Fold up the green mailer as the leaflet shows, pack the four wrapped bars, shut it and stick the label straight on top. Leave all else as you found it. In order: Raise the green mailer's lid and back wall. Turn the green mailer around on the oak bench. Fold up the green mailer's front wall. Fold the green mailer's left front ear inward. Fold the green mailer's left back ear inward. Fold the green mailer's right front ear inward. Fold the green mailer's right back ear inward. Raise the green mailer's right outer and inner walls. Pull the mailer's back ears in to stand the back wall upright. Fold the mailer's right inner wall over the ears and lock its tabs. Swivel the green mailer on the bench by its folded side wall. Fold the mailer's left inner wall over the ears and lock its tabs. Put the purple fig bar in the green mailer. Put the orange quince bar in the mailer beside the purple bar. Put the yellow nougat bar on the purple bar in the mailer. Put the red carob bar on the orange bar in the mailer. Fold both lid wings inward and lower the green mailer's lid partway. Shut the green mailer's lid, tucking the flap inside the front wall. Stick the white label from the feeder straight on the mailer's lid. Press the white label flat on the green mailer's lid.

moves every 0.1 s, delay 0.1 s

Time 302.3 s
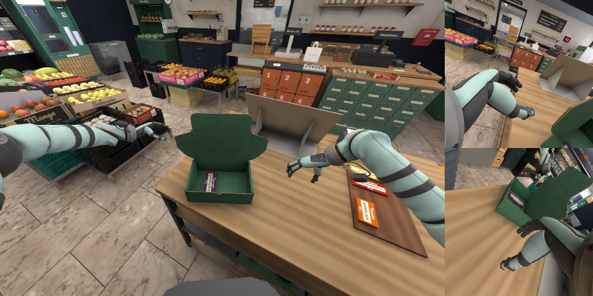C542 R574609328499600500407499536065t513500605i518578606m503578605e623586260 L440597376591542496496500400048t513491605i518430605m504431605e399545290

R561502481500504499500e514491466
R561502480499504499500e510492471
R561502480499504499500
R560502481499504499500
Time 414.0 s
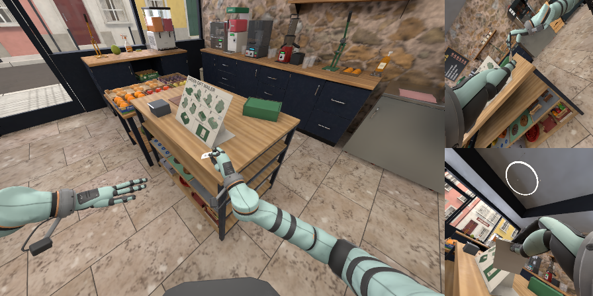C542 R491596343449539577497410544000t513534604i517542605m503546604e581618271 L427608302521596519428528437024t547413563i522382585m504371586e368533228

B505434549
B504436547
B504439544
B504442541
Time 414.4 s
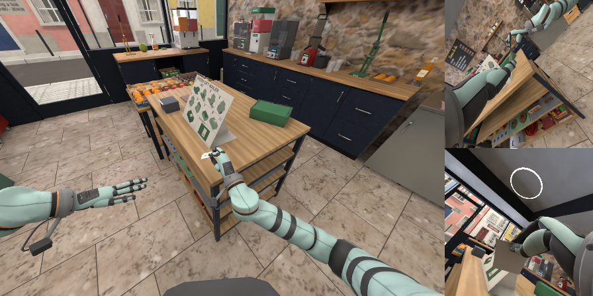C542 R491596343449539577497410544000t513534604i517542605m503546604e578618269 L427607302521596519428528437024t547413563i522382585m504371586e365533230

B503446539
B503451536
B503455533
B502460530
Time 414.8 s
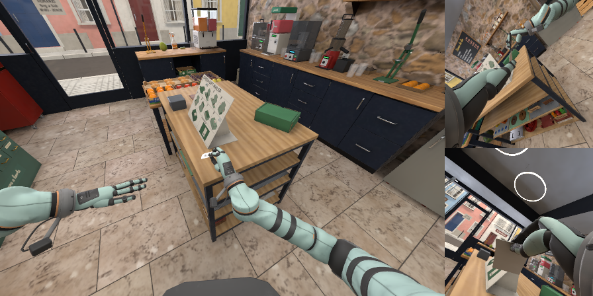C542 R491596343449539577497410544000t513534604i517542605m503546604e578618270 L427607302521596519428528437024t547413563i522382584m504371586e365533230

B502465526
B502470522
B501475518
B500481513
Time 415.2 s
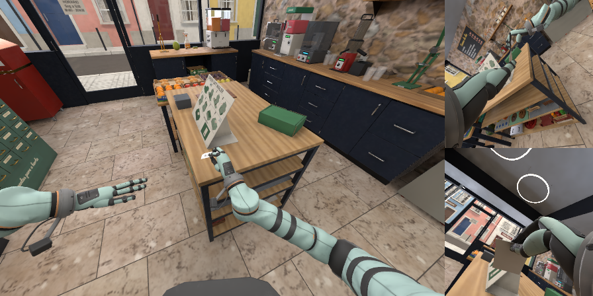C542 R491596343449539576497410544000t513534604i517542605m503546604e579618270 L427607302521596519428528437024t547413563i522382584m504371586e366533229

B500487509
B500492506
hold
B500496502
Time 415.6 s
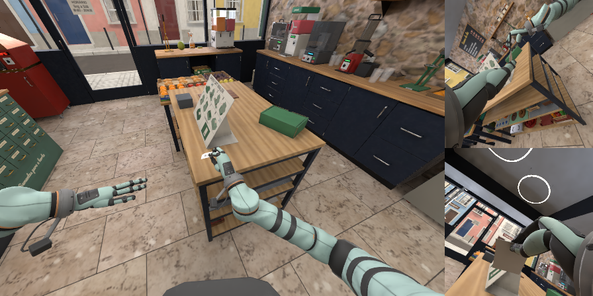C542 R491596343449539576497410544000t513534604i517542605m503546604e580618271 L427607302521596519428528437024t547413563i522382584m504371586e368533228

B501492504
Li500500499 B501486506
B500481508
B500476511
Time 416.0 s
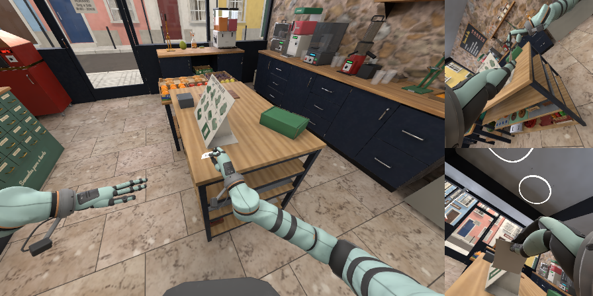C542 R492596343449539577497410544000t513534604i517542605m503546604e582617270 L428608302522596519428529437024t547413563i522382585m504371586e369533228

Li500497496 B501471514
B501466516
R500499500 B501461517
B502457519
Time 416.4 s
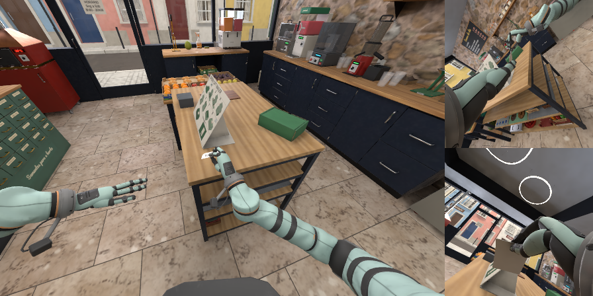C542 R492596343449539577497410544000t513534604i517542605m503546604e580618270 L427608302521596519428528437024t547413563i522382585m504371586e367533229

B502453522
B502449524
B502445525
B502442526
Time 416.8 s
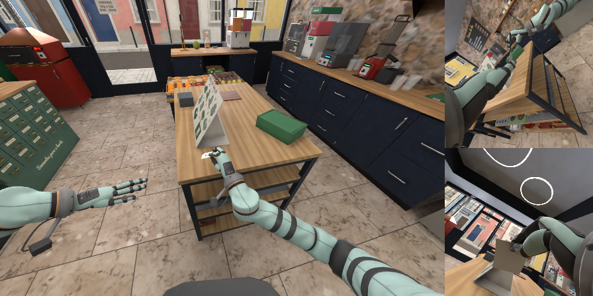C542 R491596343449539577497410544000t513534604i517542605m503546604e579618270 L427608302521596519428528437024t547413563i522382585m504371586e366533229

B502438528
B502436529
B503434530
B503431531
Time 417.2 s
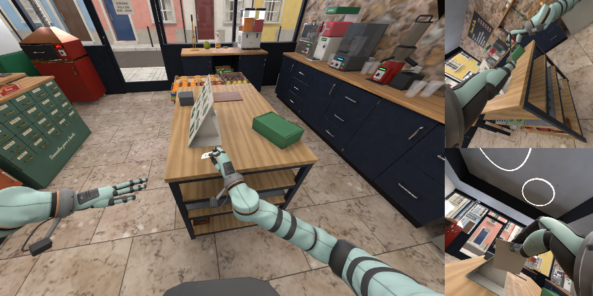C542 R491596343449539577497410544000t513534604i517542605m503546604e578618270 L427607302521596519428528437024t547413563i522382585m504371586e365533230

B503430532
B503429533
Ri500496499 B504428533
B504427533
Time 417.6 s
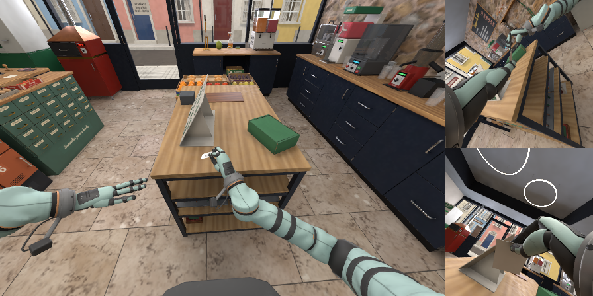C542 R491596343449539577497410544000t513534604i517542605m503546604e578618269 L427607302521596519428528437024t547413563i522382584m504371586e365533230

B503426534
B503427534
B503428533
B503428532
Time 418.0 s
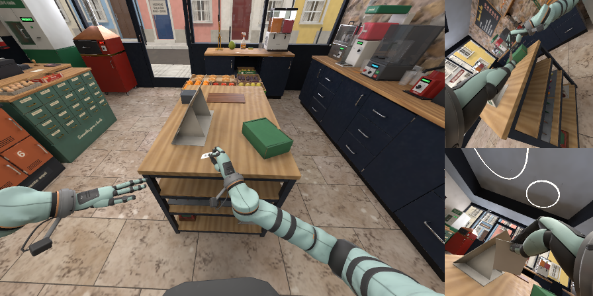C542 R491596343449539577497410544000t513533604i518542605m503546604e577618270 L427607302521596519428528437024t547413563i522382584m504371586e364533230

B503429532
B503431532
B503434530
B503436529
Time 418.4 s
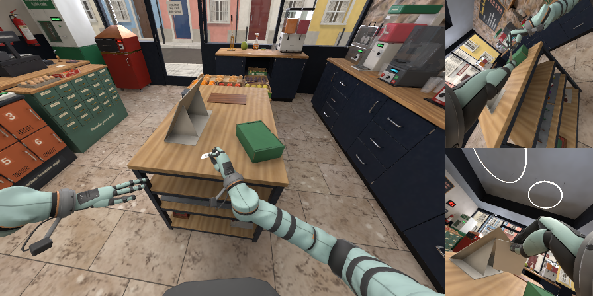C542 R491596343449539577497410544000t513533604i518542605m503546604e577618270 L427607302521596519428528437024t547413563i522382584m504371586e364533230

B503439528
B502442527
B502445525
Li500500499 B502448523
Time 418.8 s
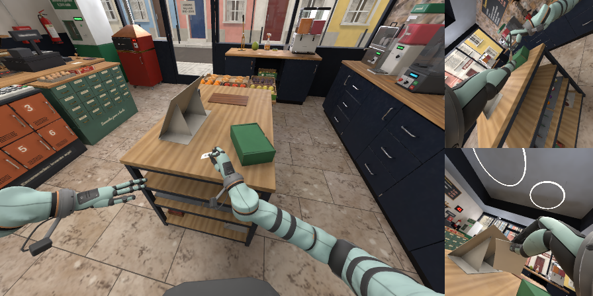C542 R491596343449539576497410544000t513533604i518542605m503546604e578618270 L427607302521596519428528437024t547413563i522381584m504371586e365533229

B502453522
B502457520
Li500497496 B501461518
B501466516
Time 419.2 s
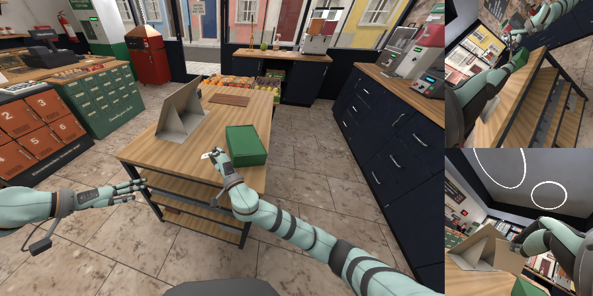C542 R491596343449539576497410544000t513533604i518542605m503546604e580618271 L427607302521596519428528437023t547413563i522383586m504371586e368533228

B501470513
B500475511
B500481509
B501486507
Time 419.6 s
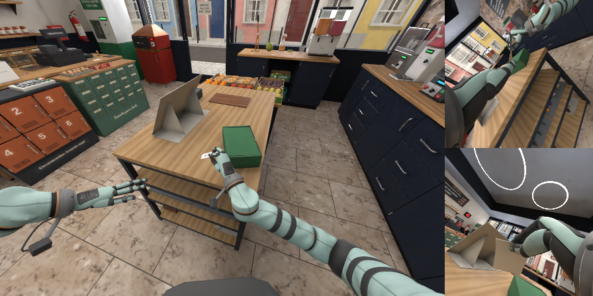C542 R491596343449539576497410544000t513533604i518542605m503546604e579618270 L427607302521596519428528437024t547413563i522382585m504371586e367533228

B500490504
hold
B500497503
B500492507
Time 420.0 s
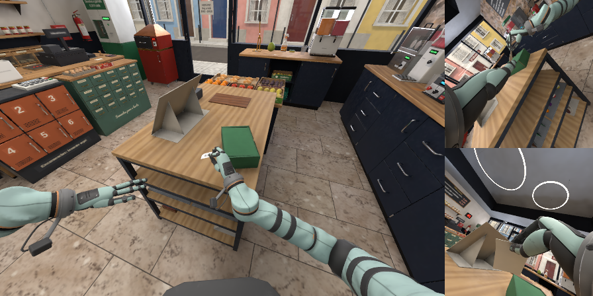C542 R491596343449539576497410544000t513533604i518542605m503546604e580618270 L427607302521596519428528437024t547413563i522382585m504371586e368533228

B500485512
B500479518
B499473523
B499466528
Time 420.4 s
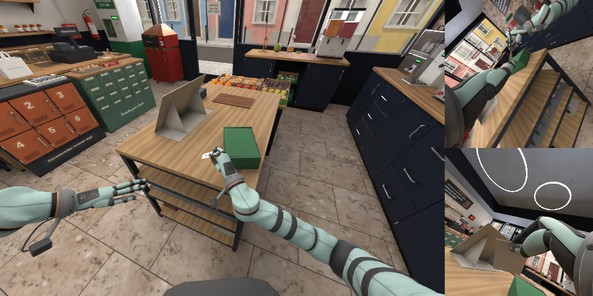C542 R492596343449539577497410544000t513533604i518542605m503546604e581617270 L428608302521596519428529437024t547413563i522382585m504371586e368533229

B499460533
B500455538
Li501498497 B500450542
B500445546
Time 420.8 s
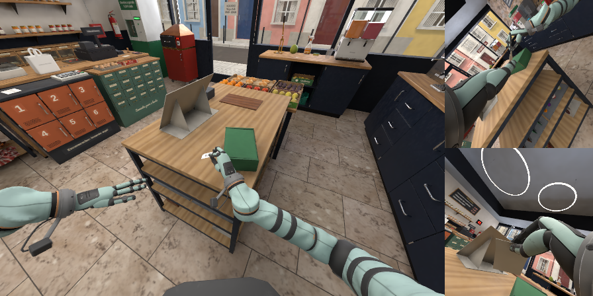C542 R492596343449539577497410544000t513533604i518542605m503546604e580618269 L427608302521596519428529437024t547413563i522382584m504371586e367533231

B500441549
B500438552
B500435555
B501432557
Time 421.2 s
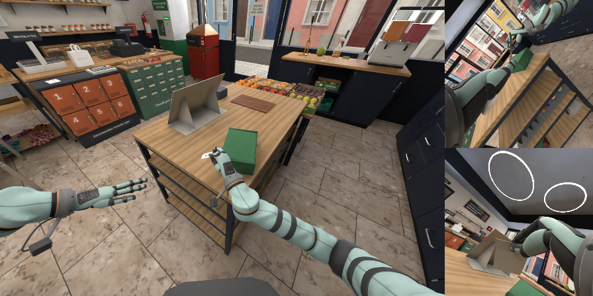C542 R491596343449539577497410544000t513533604i518542605m503546604e579618269 L427607302521596519428528437024t547413563i522382585m504371586e365533231

B501430559
B501429560
B501428560
B501429560
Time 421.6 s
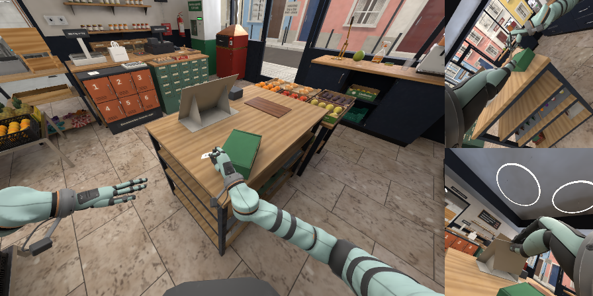C542 R491596343449539577497410544000t513533604i518542605m503546604e581618271 L427607302521596519428528437024t547413563i522382585m504371586e369533229

B501430559
B500431558
B500432556
B501435554
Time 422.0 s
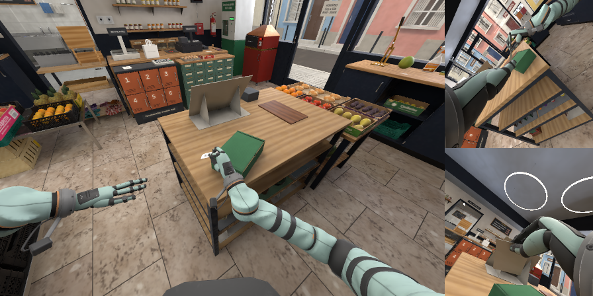C542 R491596343449539577497410544000t513533604i518542605m503546604e581618271 L427608302521596519428528437024t547413563i522382584m504371586e368533228

B501439552
B500443548
B500446544
B500451541
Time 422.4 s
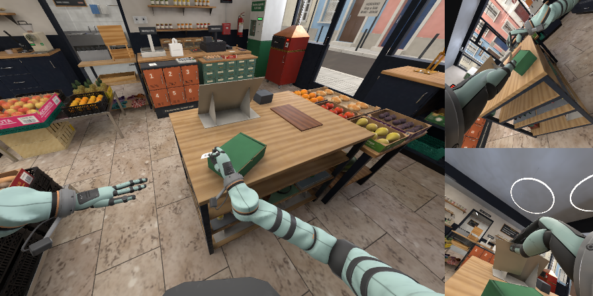C542 R491596343449539576497410544000t513533604i518542605m503546604e578618269 L427607302521596519428528437024t547413563i522382584m504371586e365533230

B499457537
B499463532
Li500498497 B500468527
B500474521
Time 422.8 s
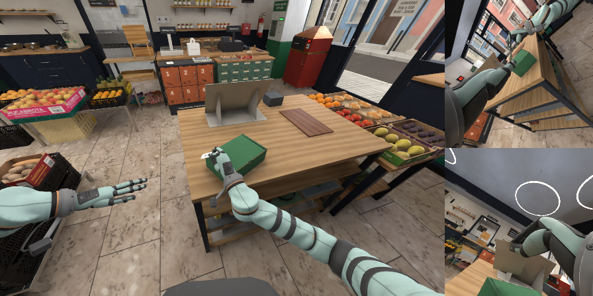C542 R491596343449539577497410544000t513533604i518542605m503546604e579618270 L427607302521596519428528437024t547413563i522382584m504371586e366533230

B499481516
B499487511
B500494505
B500496503
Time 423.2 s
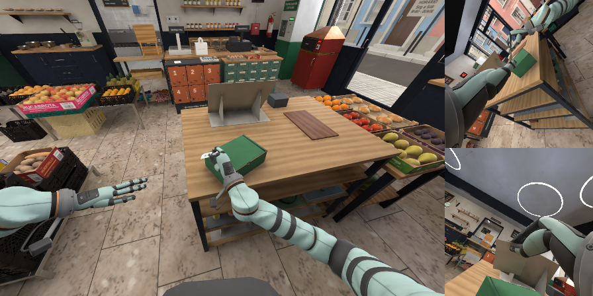C542 R491596343449539576497410544000t513533604i518542605m503546604e580618270 L427607302521596519428528437024t547413563i522382584m504371586e367533228

B501491507
B502482513
B503473520
B504465526
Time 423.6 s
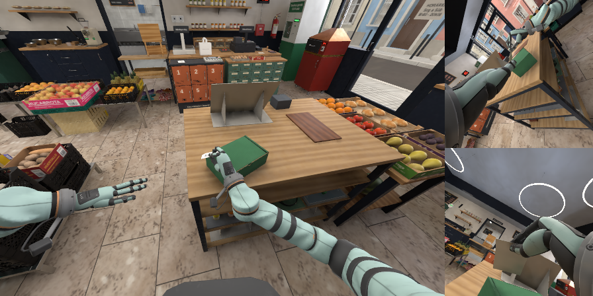C542 R492596343449539577497410544000t513533604i518542605m503546604e582618270 L428608302522596519428529437024t547413563i522382584m504371586e370533229

B505458531
B506451536
B507445541
B507440545
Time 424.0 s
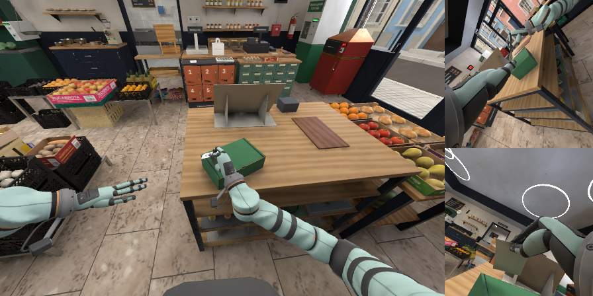C542 R491596343449539577497410544000t513533604i518542605m503546604e579618269 L427607302521596519428528437024t547413563i522382584m504371586e366533230

B508437548
B509434549
B509432550
B509432551
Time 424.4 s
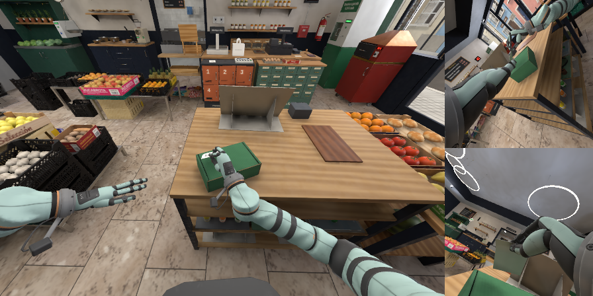C542 R491596343449539577497410544000t513533604i518542605m503546604e578618269 L427607302521596519428528437024t547413563i522382584m504371586e365533231

B509433550
B509435548
Li500500499 B508438546
B507442543
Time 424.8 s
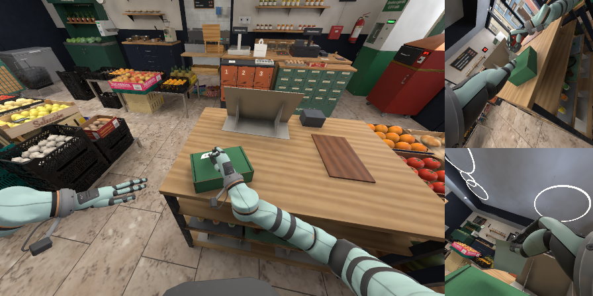C542 R491596343449539577497410544000t513533604i518542605m503546604e578618269 L427607302521596519428528437024t547413563i522381584m504371586e365533230

B507447540
Li500497496 B506454535
B504461529
B503468524
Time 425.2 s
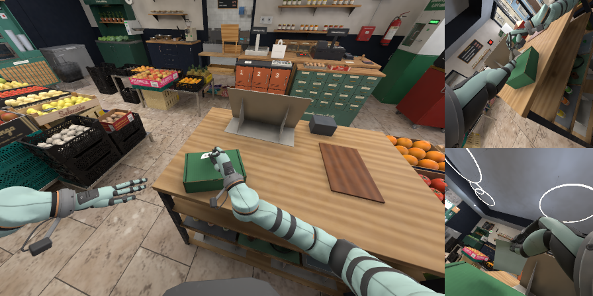C542 R491596343448539576498410544000t513533604i518542605m503546604e579618271 L426607302521596519428528437023t547413563i522383586m504371586e367533228

B503476518
B502485511
hold
hold
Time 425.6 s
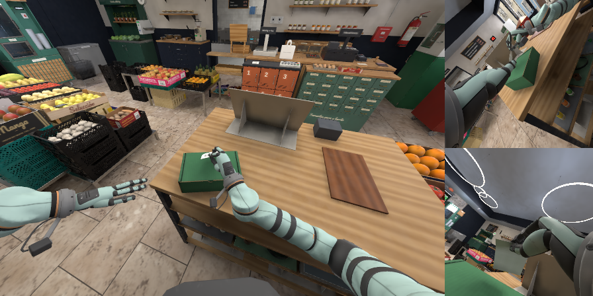C542 R491596343448539576498410544000t513533604i518542605m503546604e579618271 L426607302521596519428528437024t547413563i522382585m504371586e367533228

hold
hold
hold
hold
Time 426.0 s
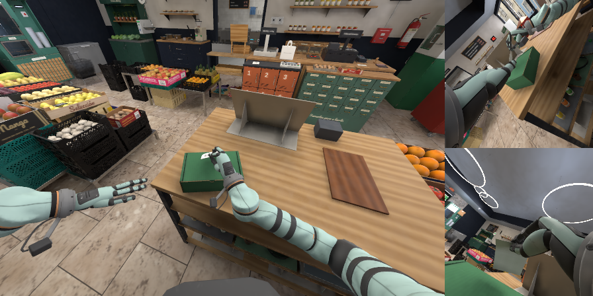C542 R491596343449539577497410544000t513533604i518542605m503546604e582618271 L427608302521596519428529437024t547413563i522382585m504371586e369533228

R504500500500500502500 L509498509497501501500
R503501500500500503500 L513499520494502502500
R502502501501501503500 L513500525493501503500
R503503501501501503500 L515500529492501504500
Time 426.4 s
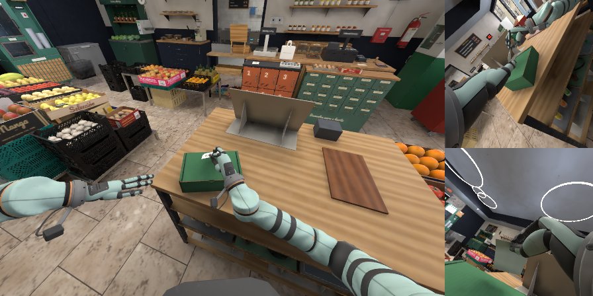C542 R492597343448537577500410544000t513533604i518542605m503546604e581618270 L430608308520597513426523437024t547413563i522382585m504371586e367537233

R505503501501501504500 L520499536491502505500
R506503501501501505500 L525499541489503505500
R506504501501500506500 L526500542489503505500
R506504501501500506500 L525500542489503505500
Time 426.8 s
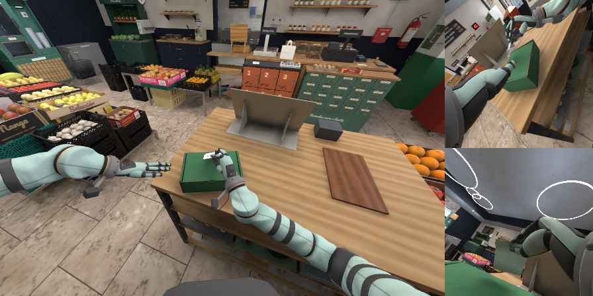C542 R493599344447533578506410542000t513533604i518542605m503546604e580620266 L439609324513599496423508437024t547413563i522382584m504371586e370547253

R506504501500501505500 L525500542489503505500
R505504501501501505500 L525500542489503506500
R505504501501501505500 L525500542489503506500
R505503500501501504500 L520500532492502504500
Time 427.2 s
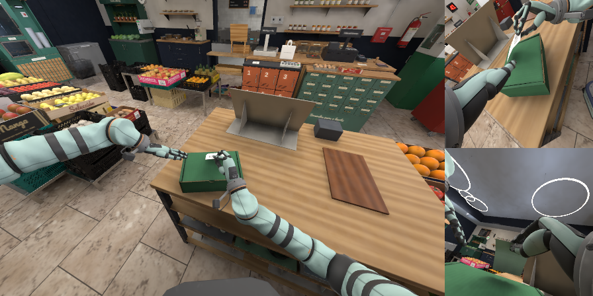C542 R495601345445528579514410541000t513533604i518542605m503546604e579622263 L449610342505597477420490441024t547413563i522382584m504371586e385552278

L510499514
R500498498500500501500
L499498497501500500500
hold
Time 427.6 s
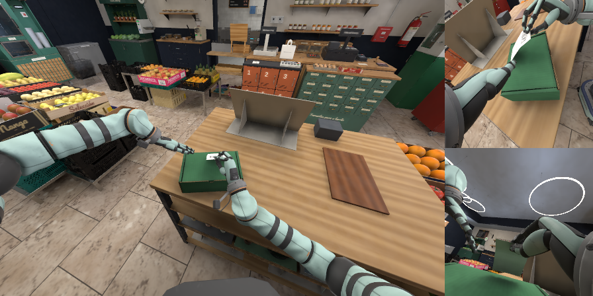C542 R496602345445526579517410541000t513533604i518542605m503546604e578623261 L453610348502596472419485443024t547413563i522381584m504371586e394553287

R501499500
R501501501 Li500500499
R500504500
R499505499500499500500 L508498499
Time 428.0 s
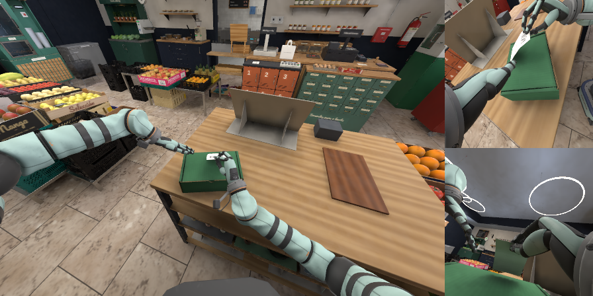C542 R496602345445526579517410541000t513533604i518542605m503546604e578623261 L453610348502596472419485443024t547413563i522382584m504371586e394553287

R499506500 L521499500i501497496
R500507499 L530501501
R501507496 L533501501
R501507494 L533501501i500497496
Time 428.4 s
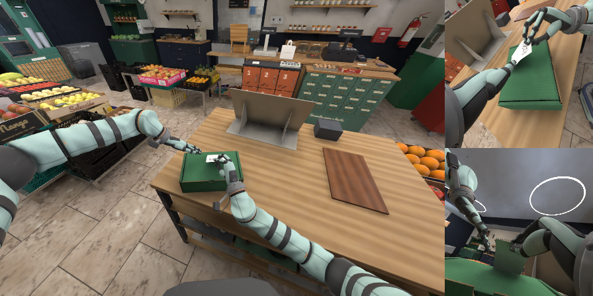C542 R495606345444526579517410541000t513533604i518542605m503546604e577623261 L462610349502596472419485443024t547413563i522382585m504371586e399554290

R501508493 L532501501
R501508494 L527503501
R501507495 L520506500
R500505496 L513509499
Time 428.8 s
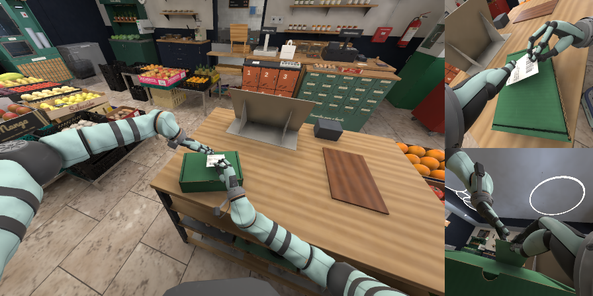C542 R495610343444526579517410541000t513533604i518542605m503546604e578624259 L475612350502596472419485443024t547413563i522382585m504371586e407555295

L508511499
L504510499
L502509499
L501508499
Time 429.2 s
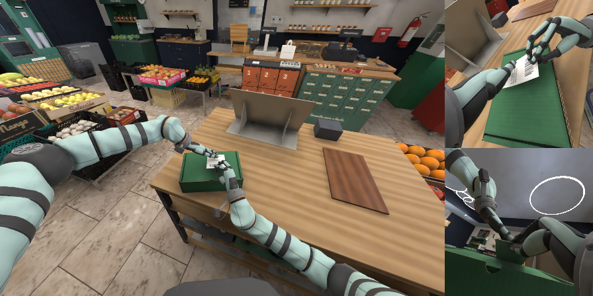C542 R495611342444526579517410541000t513533604i518542605m503546604e578624258 L478617350502596472419485443024t547413563i522382584m504371586e410558296

L500507499
L500505498
hold
Lm498502503
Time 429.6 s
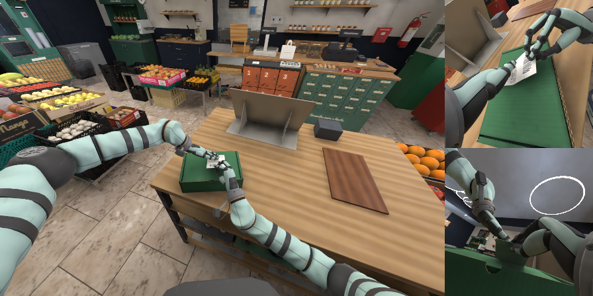C542 R495611343444526579517410541000t512533604i518542605m503545604e578624258 L478620350503596473419486443025t547413563i522382584m505369583e410560296

R501499499t501506498m500500501 Lm498503503
Lm497504504
R501498499500499500500 Lm497504505
R502498499500498500500
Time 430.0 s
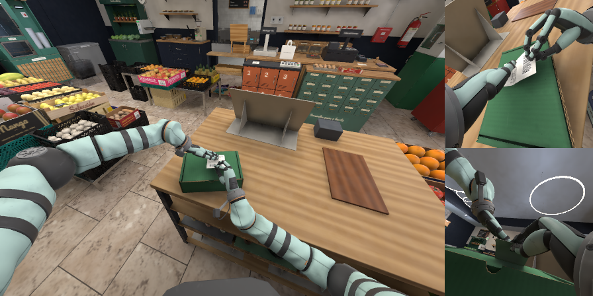C542 R495611343444526579517410541000t513533604i518542605m503546605e578624258 L478620350503596473419487442025t547413563i522382584m505369583e410560296

R503498499500498500500 Lm497504505
R504498499500498500500 Lm497503504
R504498499500498500500
Rt501507498i499495498m500498499 Li500500499m496504504
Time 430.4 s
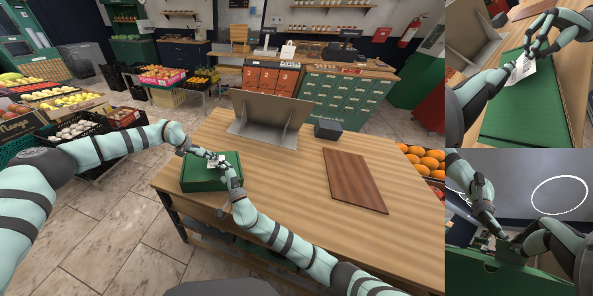C542 R496611343441526577515411542000t513533604i518542605m503546605e580623259 L478620350503596473419487443025t547413563i522381584m505369583e410560296

hold
hold
Rt501505499i500496499 L500502499i501497496m496506506
R500499499t500502500i500498500m500499500
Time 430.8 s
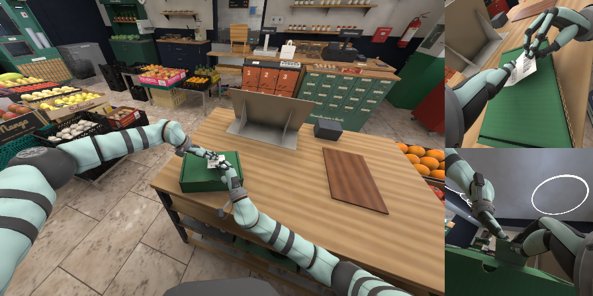C542 R496611343441526576515411542000t512534604i517542606m503545605e580623259 L478620350503596473419487443024t547413563i522383586m504369583e410560296

Rt500499500i500501500m500501500 L499502499
R500499498t500498500m500502500 Li500497496
R501499493t500498500i500502500m500503500
R502499487t501498499i500503500m500503500 Lm496506507
